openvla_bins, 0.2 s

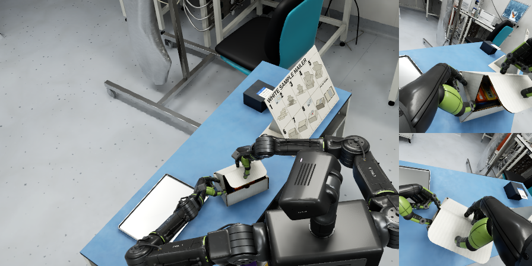R 161 142 1801, -6 78 62, -37 -59 72, 32, tips 15 14 124, 15 79 125, 6 44 74, -10 40 66, -21 39 59. L 81 209 1844, 83 5 56, 40 65 -65, 24, tips 15 -20 125, 15 -74 125, 6 -43 74, -10 -40 66, -21 -39 60. Base. Camera 1593, -11 -67 -73

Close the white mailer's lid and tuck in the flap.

127 128 129 150 121 133 85 128 128 128 128 128 128 128 128 128 128 128 128 128 128 128 129 130 130 128 128 128 64 128 128 128 128 128 128 128 128 128 128 128 128 128 128 128 128 128 128
